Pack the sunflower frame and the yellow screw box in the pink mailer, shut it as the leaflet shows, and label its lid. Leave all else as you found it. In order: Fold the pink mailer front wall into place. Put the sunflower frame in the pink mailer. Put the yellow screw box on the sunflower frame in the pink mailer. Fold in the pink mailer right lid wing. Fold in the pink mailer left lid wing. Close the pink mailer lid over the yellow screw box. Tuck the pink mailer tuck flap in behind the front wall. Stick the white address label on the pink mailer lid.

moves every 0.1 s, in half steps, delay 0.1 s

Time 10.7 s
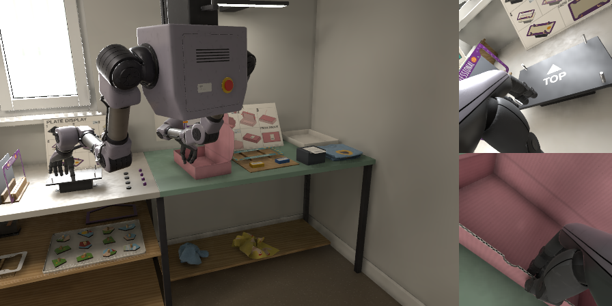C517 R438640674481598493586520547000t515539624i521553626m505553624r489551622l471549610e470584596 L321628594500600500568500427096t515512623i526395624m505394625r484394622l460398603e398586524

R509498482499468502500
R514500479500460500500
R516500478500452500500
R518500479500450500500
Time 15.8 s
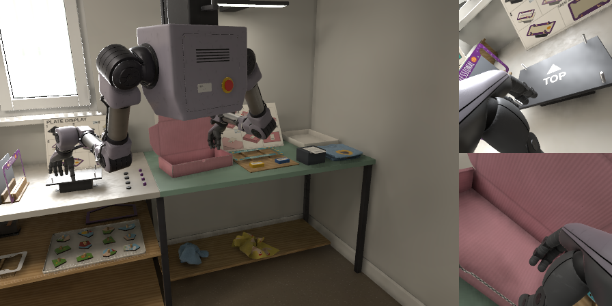C517 R475626692504599490443510582042t515519624i523575625m505575625r487576622l466576610e531581608 L321628594500600500568500427096t515512623i526395624m505394625r484394622l460398603e398586524

B495488498
B489475497
B484463496
B480453495
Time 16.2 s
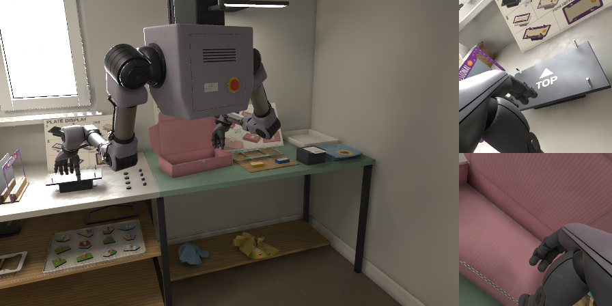C517 R483626694503599490444510582042t515519624i523575625m505575625r487576622l466576610e536581609 L328628598500600500567500426096t515512623i526395624m505394625r484394622l460398603e404586527

B478447494
B476444494
B476446494
B478450494
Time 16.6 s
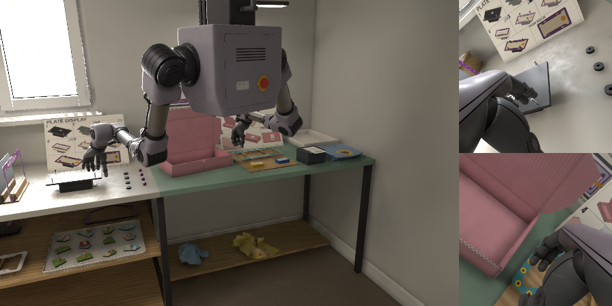C517 R511626702503599490445510583042t515519624i523575625m505575625r487576622l466576610e561581616 L354628609500600500566500425096t515512623i526395624m505394625r484394622l460398603e426586536

B482457495
B486466496
B490478497
B496491499
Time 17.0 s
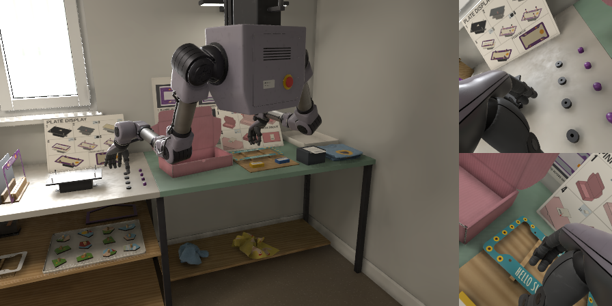C517 R532626708503599490446510584042t515519624i523575625m505575625r487576622l466576610e582581622 L374628617500600500565500424096t515512623i526395624m505394625r484394622l460398603e447586544

hold
hold
hold
hold
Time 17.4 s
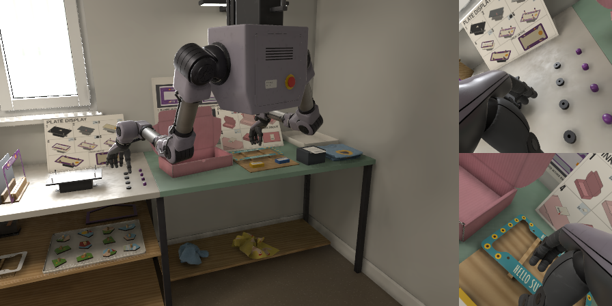C517 R532626708503599490446510584042t515519624i523575625m505575625r487576622l466576610e585581622 L374628617500600500565500424096t515512623i526395624m505394625r484394622l460398603e449586544

hold
hold
R504510508502502501500
R508522518504506501500
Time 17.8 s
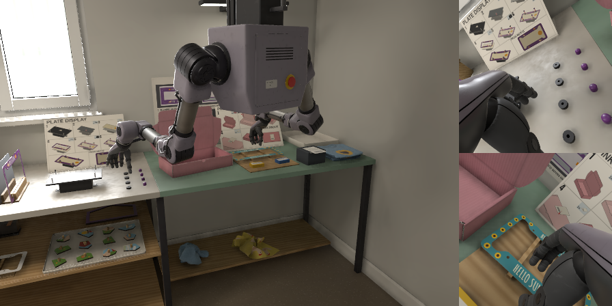C517 R533626709503599490446510584042t515519624i523575625m505575625r487576622l466576610e585581622 L375628617500600500565500424096t515512623i526395624m505394625r484394622l460398603e449586544

R513540528505512504500
R516554538509516505500
R517566540509516505500
R517568536509514505500
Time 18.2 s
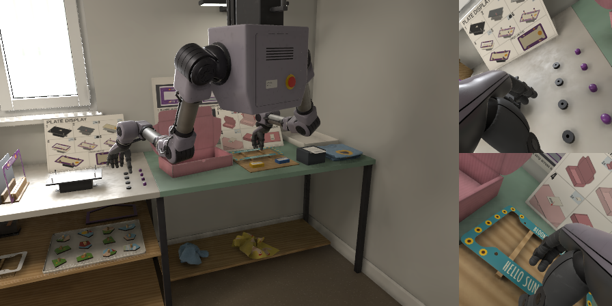C517 R536636716499600494454505589042t515519624i523575625m505576625r487576622l466576610e581582622 L375628617500600500565500424096t515512623i526395624m505394625r484394622l460398603e449586544

R512558526507510505500
R508546513506506502500
R502532505
R499520502
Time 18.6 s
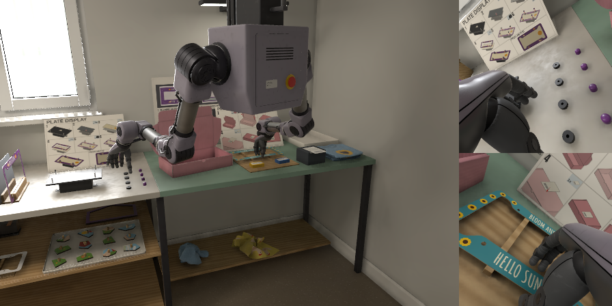C517 R538647720496600498460500592042t515519624i523575625m505576625r487576622l466576610e575583623 L375628617500600500565500424096t515512623i526395624m505394625r484394622l460398603e449586544

hold
hold
R501500498
Rt500502500i500499500m500499500r500498500l500499500
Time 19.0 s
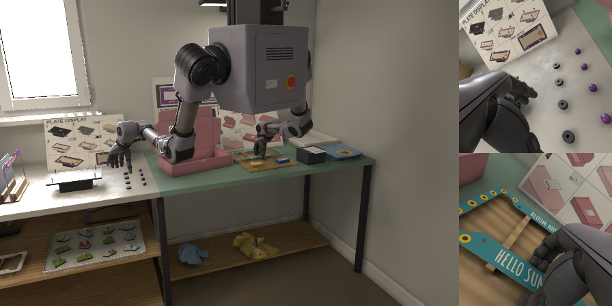C517 R538649721496600499460500592042t515519624i523575625m505576625r487576622l466576610e574584623 L375628617500600500565500424096t515512623i526395624m505394625r484394622l460398603e449586544

R500500500t500505500i500496500m500495500r500495500l501496500
hold
Rt500504500i500496500m500495500r500495500l501496500
Rt500504500i500496500m500495500r500495500l501496500
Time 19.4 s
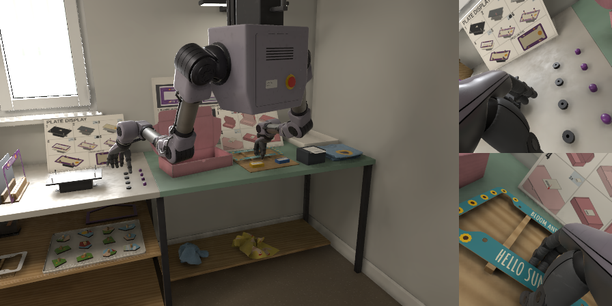C517 R538649720496600499460500592034t515523624i523572625m505571625r487571622l467572610e574584623 L375628617500600500565500424096t515512623i526395624m505394625r484394622l460398603e449586544

Ri500496500m500495500r500495500l501496500
Rt500504500i500496500m500495500r500494500l501495500
Rt500499500i500496500m500499500r500500499l501494500
Ri500495500m500501500l501494500
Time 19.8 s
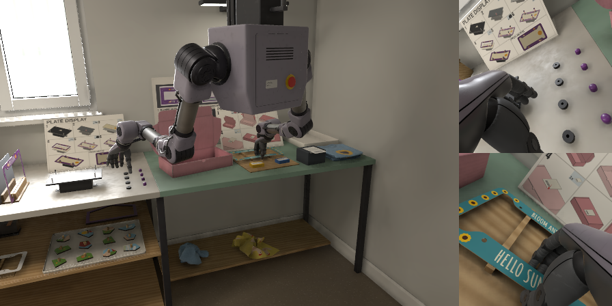C517 R538649720497600499460500592028t515524625i522568625m505566625r487567622l468567610e574584623 L375628617500600500565500424096t515512623i526395624m505394625r484394622l460398603e449586544

Rt500503500i500499500m500499500r500499500
Rt501509498i500499499m500497499r500500501
Rt501514497i500498499m500496499r500499500
Rt501511497i500496499r500498499
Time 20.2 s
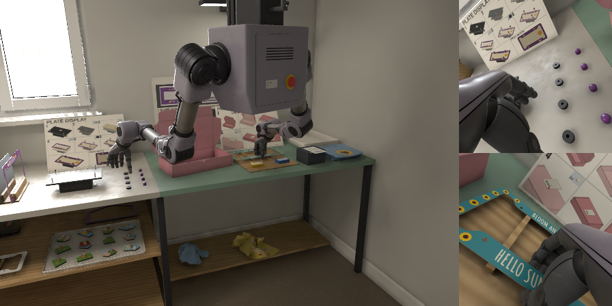C517 R538649720497600499460500592025t515526624i522567625m505565625r487567622l469562610e574584623 L375628617500600500565500424096t515512623i526395624m505394625r484394622l460398603e449586544

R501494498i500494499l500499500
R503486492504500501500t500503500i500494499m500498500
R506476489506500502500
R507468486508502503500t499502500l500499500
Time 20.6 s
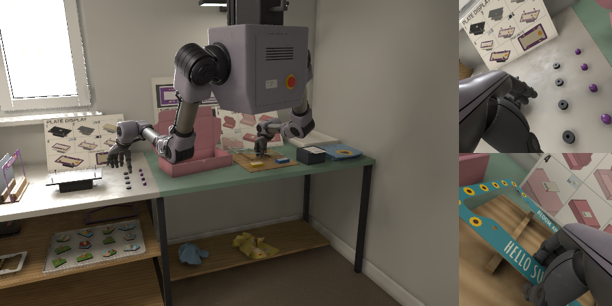C517 R538647720496600501460498592014t516533623i522562624m505563625r488565621l469561610e575584622 L375628617500600500565500424096t515512623i526395624m505394625r484394622l460398603e449586544

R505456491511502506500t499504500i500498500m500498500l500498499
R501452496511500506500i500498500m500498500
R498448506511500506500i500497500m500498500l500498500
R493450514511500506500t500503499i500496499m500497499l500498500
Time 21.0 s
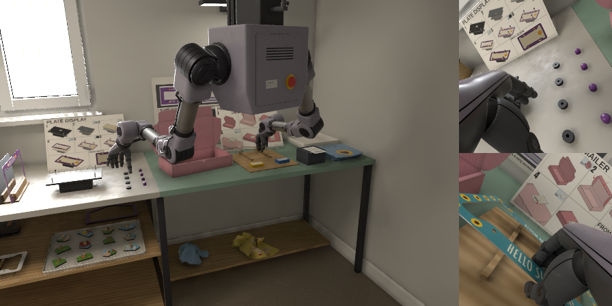C517 R539637718493599508461489591009t515536623i522560624m505560625r488565621l469559609e584584618 L375628617500600500565500424096t515512623i526395624m505394625r484394622l460398603e449586544

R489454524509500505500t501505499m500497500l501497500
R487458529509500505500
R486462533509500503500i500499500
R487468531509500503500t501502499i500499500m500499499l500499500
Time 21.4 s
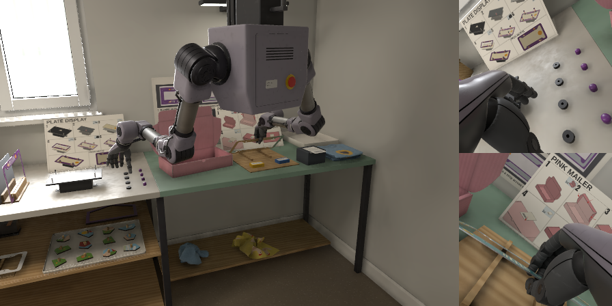C517 R536627724489598516462481590002t515540622i521557624m505557625r488565621l470557609e586582620 L375628617500600500565500424096t515512623i526395624m505394625r484394622l460398603e449586544

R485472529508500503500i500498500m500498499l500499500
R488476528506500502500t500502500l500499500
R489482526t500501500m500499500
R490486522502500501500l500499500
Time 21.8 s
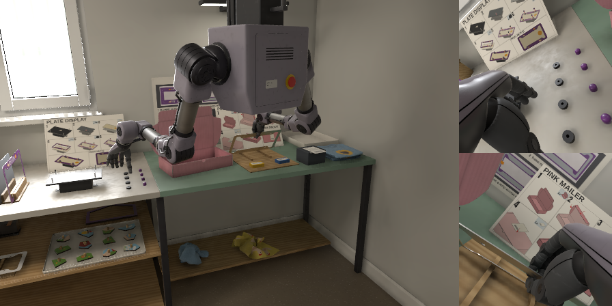C517 R533622731487597520462476589000t516542622i521556624m505556624r488565621l470556609e583581624 L375628617500600500565500424096t515512623i526395624m505394625r484394622l460398603e449586544

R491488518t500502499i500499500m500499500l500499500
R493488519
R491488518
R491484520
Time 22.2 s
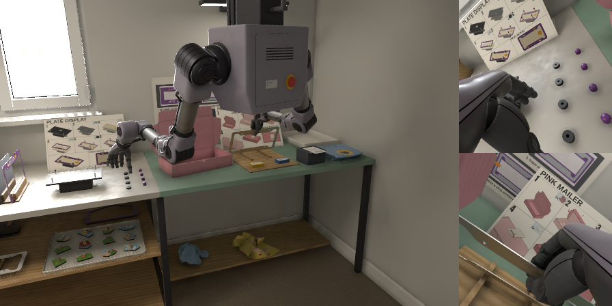C517 R532619735487597521462476589000t516542622i521556624m505556624r488565621l470555609e579580627 L375628617500600500565500424096t515512623i526395624m505394625r484394622l460398603e449586544

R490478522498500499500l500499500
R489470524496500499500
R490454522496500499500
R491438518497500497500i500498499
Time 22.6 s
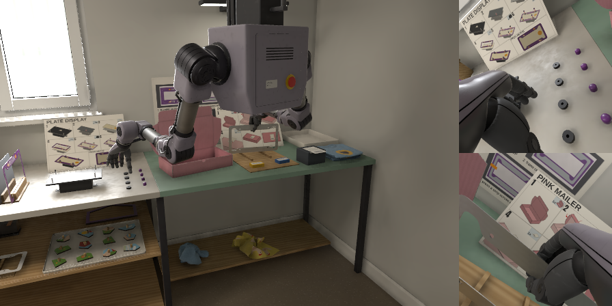C517 R529614740488597519462478590000t516542622i521556624m505555624r488565621l470554609e574577632 L375628617500600500565500424096t515512623i526395624m505394625r484394622l460398603e449586544

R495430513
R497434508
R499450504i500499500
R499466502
